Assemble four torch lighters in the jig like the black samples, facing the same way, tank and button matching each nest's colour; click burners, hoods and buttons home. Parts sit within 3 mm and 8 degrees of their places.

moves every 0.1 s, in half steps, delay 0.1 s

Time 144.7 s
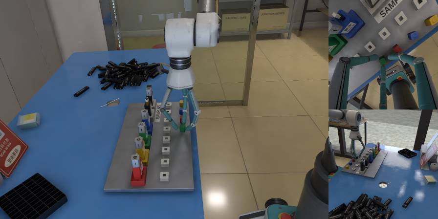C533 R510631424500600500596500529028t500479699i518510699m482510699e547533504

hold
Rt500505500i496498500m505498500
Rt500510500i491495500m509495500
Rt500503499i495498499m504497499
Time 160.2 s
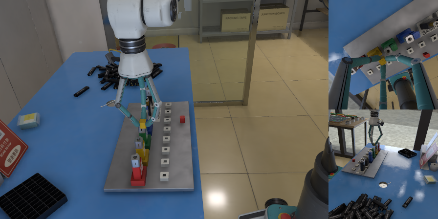C533 R481608399500600500589500546016t500485699i511506698m487507699e527521479

hold
hold
hold
hold
R504502499500504500500
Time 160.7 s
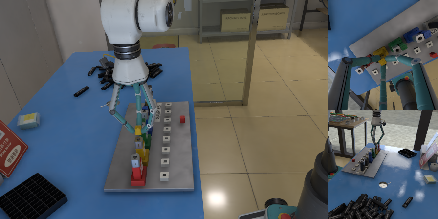C533 R479609394500600500589500546016t500485699i511506698m487507699e524521474

R504506499500508500500
R504514499500508500500
R502520499
R502526499
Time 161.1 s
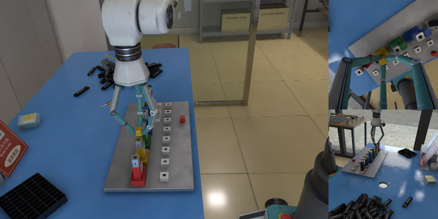C533 R480611394500600500590500543016t500485699i511506698m487507699e524522474

R502528499
R503522497
hold
hold
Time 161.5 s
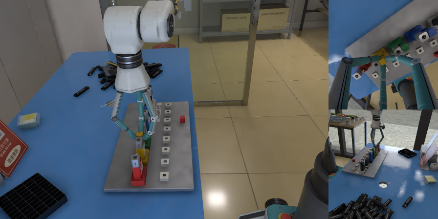C533 R480615395500600500590500543016t500485699i511506698m487507699e523525474

hold
Rt500503499i500499500m503496498
Rt500501500m501499500
Rt500499500i501500500m499500500
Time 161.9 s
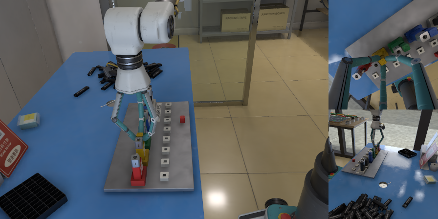C533 R480616394500600500590500543016t500484699i511506698m487507699e523525474

Rt500499500i501501500m499501500
Rt500498500i502502500m498501500
Rt500497500i503502500m498501500
Rt500497500m498501500
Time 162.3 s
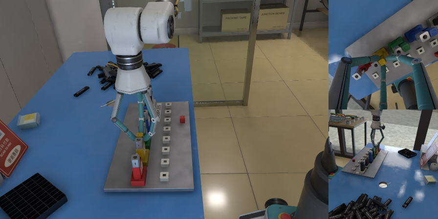C533 R480616394500600500590500543020t500482699i513507698m486509699e523525474

hold
R502494499i502501500m498501500
R503478501i502501501m498501500
R507462508i503502501
R521460528
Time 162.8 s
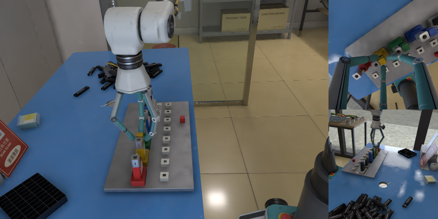C533 R480615394500600500590500543025t500480699i515509698m483510699e523525474

R540472551e534480556
R556494575500498500500t500499500e548490578
R568514590e559504589
R572530597e567514595
